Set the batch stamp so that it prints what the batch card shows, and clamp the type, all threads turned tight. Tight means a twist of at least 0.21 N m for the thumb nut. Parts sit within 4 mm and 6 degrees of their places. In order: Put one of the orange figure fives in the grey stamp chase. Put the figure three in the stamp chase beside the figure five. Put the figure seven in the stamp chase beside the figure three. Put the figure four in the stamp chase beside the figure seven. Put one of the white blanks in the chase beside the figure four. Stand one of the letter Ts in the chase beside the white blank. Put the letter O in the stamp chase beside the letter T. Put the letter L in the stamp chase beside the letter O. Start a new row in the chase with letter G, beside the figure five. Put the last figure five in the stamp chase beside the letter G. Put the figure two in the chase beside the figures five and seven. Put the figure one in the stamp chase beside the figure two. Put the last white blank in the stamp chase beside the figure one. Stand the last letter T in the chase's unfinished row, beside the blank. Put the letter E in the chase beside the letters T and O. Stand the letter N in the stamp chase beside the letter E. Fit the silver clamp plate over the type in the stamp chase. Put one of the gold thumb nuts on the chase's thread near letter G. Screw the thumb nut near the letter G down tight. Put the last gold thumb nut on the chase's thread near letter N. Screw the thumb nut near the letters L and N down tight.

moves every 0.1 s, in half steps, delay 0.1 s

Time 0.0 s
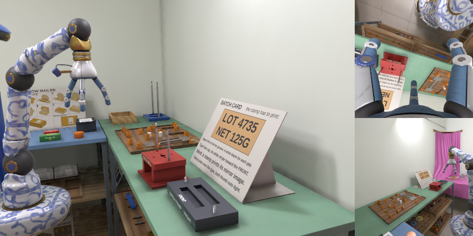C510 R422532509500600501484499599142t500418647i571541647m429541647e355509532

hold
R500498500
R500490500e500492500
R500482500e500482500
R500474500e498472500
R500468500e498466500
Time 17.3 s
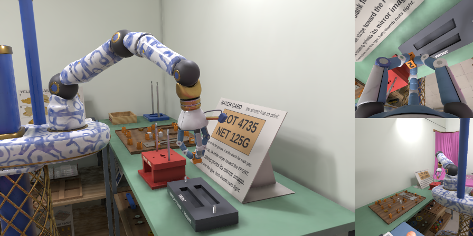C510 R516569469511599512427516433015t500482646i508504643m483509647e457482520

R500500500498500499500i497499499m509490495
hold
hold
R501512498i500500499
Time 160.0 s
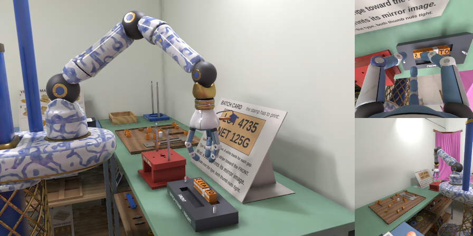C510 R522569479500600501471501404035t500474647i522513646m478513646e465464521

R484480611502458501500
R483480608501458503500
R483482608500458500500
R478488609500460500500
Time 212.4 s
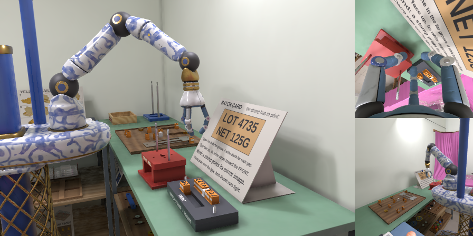C510 R516561522504600492565491424035t500475647i522513647m478513647e449461557

R473498584500436506500
R471500583500436506500
R469504582500434506500
R468508584502434507500e476484521
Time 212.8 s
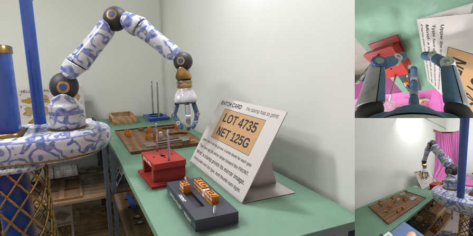C510 R510561541504600492593494464035t500475647i522513647m478513647e442455562

R466512584502436507500
R465516581500438506500
R463518580500436506500
R463520580500436506500
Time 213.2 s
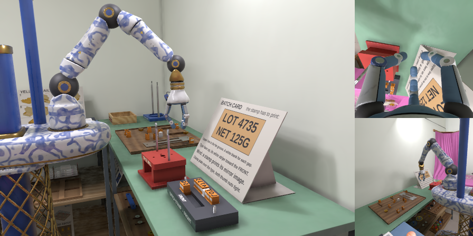C510 R502564559503600494599498512035t500475647i522513647m478513647e437452566

R461520580501436504500
R461520580501438504500
R459518579501438504500
R459518579501436504500
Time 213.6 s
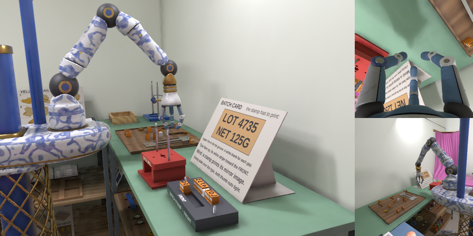C510 R493569578503600495578501562035t500475647i522513647m478513647e433450570

R457520578502436505500
R457520578502436505500
R458520576501438504500
R457520578501438503500
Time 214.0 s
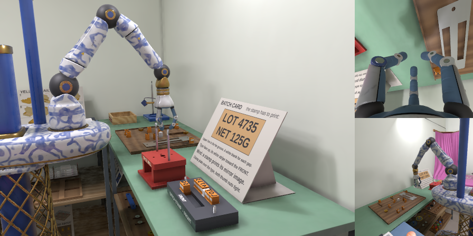C510 R485573593502600496546503589035t500475647i522513647m478513647e433451573

R457518578501436503500
R456518578501436503500
R457520578503438503500
R457520578503438503500
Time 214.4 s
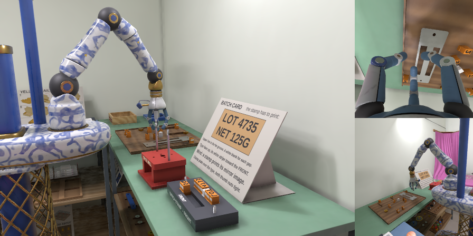C510 R474578613501600497493503600035t500475647i522513647m478513647e433454580

R458518576501436503500
R456518578501436503500
R456520578501438503500
R458520576504438501500
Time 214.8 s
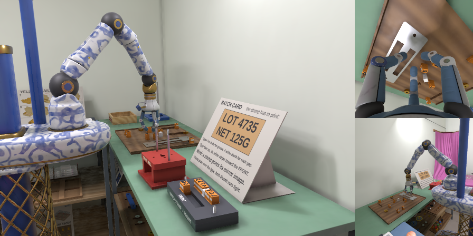C510 R464582630500600498448502585035t500475647i522513647m478513647e434458587

R462518565504444501500
R468514554502454501500
R477508541502468501500
R484506528502478501500
